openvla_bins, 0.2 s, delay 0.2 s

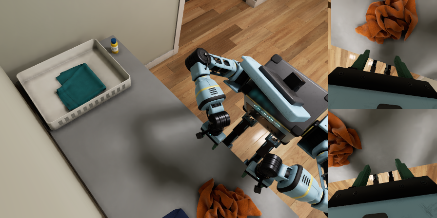R 220 162 1254, -8 55 83, -64 -67 37, 69. L 402 330 1162, -7 53 85, -76 -57 30, 69. Base. Camera 1367, 6 -53 -84

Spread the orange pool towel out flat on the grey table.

128 134 133 124 125 129 154 128 132 135 130 108 95 153 128 128 128
